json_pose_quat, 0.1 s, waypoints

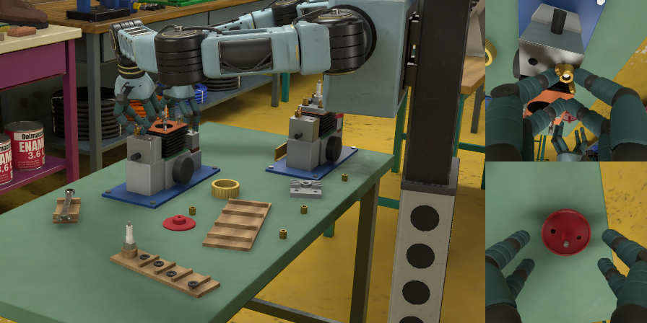R 583 -312 62, 0 0 -100, 89 -46 0, 75, tips 18 -46 131, 19 46 131, -19 46 131, -19 -46 131. L 544 34 159, 1 -29 -96, 100 7 -1, 10, tips 19 13 130, 19 -13 130, -19 -5 128, -19 6 127. Base. Camera -150 1585 648, 26 -91 -32, -96 -29 3
{"right": {"position": [0.583, -0.312, 0.062], "rotation": [0.000, 0.855, 0.519, -0.001], "gripper": 0.075, "thumb": [0.018, -0.046, 0.131], "index": [0.019, 0.046, 0.131], "middle": [-0.019, 0.046, 0.131], "ring": [-0.019, -0.046, 0.131]}, "left": {"position": [0.544, 0.034, 0.159], "rotation": [0.105, 0.676, 0.723, -0.102], "gripper": 0.010, "thumb": [0.019, 0.013, 0.130], "index": [0.019, -0.013, 0.130], "middle": [-0.019, -0.005, 0.128], "ring": [-0.019, 0.006, 0.127]}, "base": [0.000, 0.000, 0.000]}

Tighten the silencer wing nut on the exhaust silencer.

{"right": {"gripper": 0.076, "ring": [-0.019, -0.047, 0.131]}, "left": {"position": [0.533, 0.037, 0.159], "rotation": [0.069, 0.876, 0.459, -0.129], "gripper": 0.000, "thumb": [0.018, 0.002, 0.125], "index": [0.019, 0.003, 0.122], "middle": [-0.019, 0.004, 0.122], "ring": [-0.019, -0.004, 0.122]}, "base": [0.000, 0.000, 0.001]}
